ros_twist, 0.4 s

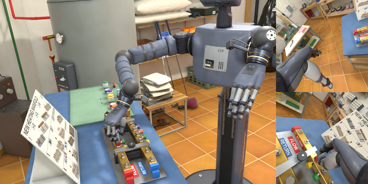R 647 -146 94, 7 2 -100, 100 2 7, 8, tips 15 36 124, 24 58 125, 6 58 125, -10 43 56, -22 42 51. L 499 300 308, 0 0 -100, -100 0 0, 96, tips 15 12 123, 21 -106 124, 4 -106 125, -13 -107 122, -28 -104 102. Base. Camera 1231 609 682, -64 -67 -38, -70 71 -8

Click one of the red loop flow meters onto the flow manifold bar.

right_twist: {linear: {x: -0.002, y: 0.000, z: -0.030}, angular: {x: 0.00, y: 0.00, z: 0.00}}
right_gripper: {position: 0.000}
right_thumb: {thumb_x: 0.000, thumb_y: 0.000, thumb_z: 0.000}
right_index: {index_x: 0.000, index_y: 0.000, index_z: 0.000}
right_middle: {middle_x: 0.000, middle_y: 0.000, middle_z: 0.000}
right_ring: {ring_x: 0.000, ring_y: 0.000, ring_z: 0.000}
right_little: {little_x: 0.000, little_y: 0.000, little_z: 0.000}
left_twist: {linear: {x: 0.000, y: 0.000, z: 0.000}, angular: {x: 0.00, y: 0.00, z: 0.00}}
left_gripper: {position: 0.096}
left_thumb: {thumb_x: 0.000, thumb_y: 0.000, thumb_z: 0.000}
left_index: {index_x: 0.000, index_y: 0.000, index_z: 0.000}
left_middle: {middle_x: 0.000, middle_y: 0.000, middle_z: 0.000}
left_ring: {ring_x: 0.000, ring_y: 0.000, ring_z: 0.000}
left_little: {little_x: 0.000, little_y: 0.000, little_z: 0.000}
cmd_vel: {linear: {x: 0.000, y: 0.000}, angular: {z: 0.000}}
